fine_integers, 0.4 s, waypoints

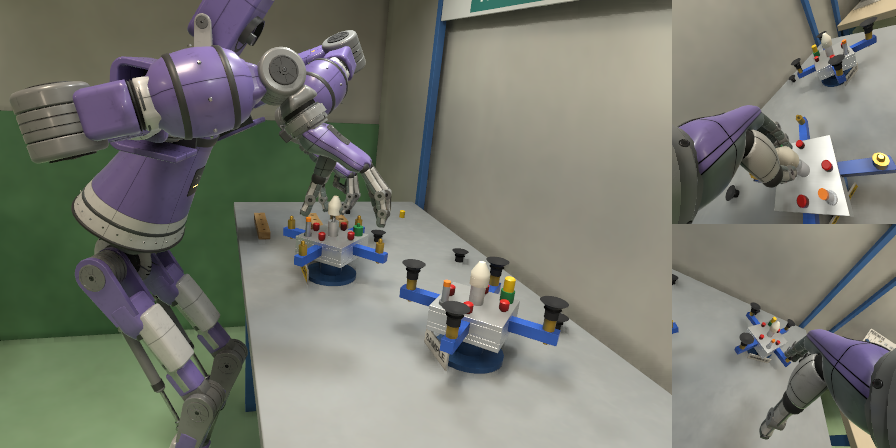R 433 -369 250, 0 0 -100, 100 0 0, 96, tips 15 -12 123, 21 106 124, 4 106 125, -13 107 122. L 385 -48 166, 0 0 -100, -100 4 0, 22, tips 16 -26 124, 24 -63 125, 7 -63 126, -10 -43 55. Base. Camera 502 -1101 468, -10 95 -31, 99 13 6
43273,-36920,25024,-22211,-22212,-20,9600,1495,-1200,12308,2111,10567,12423,396,10621,12530,-1253,10671,12162,38538,-4788,16554,21705,-22699,74,2192,1567,-2586,12404,2387,-6301,12549,660,-6255,12550,-985,-4284,5541,0,0,0

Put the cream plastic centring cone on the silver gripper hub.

43272,-36923,25028,-22211,-22213,-21,9600,1493,-1192,12310,2112,10562,12425,393,10616,12531,-1256,10666,12164,38559,-4797,15538,21707,-22700,75,712,1667,-4586,11804,2236,-5105,12156,588,-5301,12123,-982,-4245,5576,9,-7,0
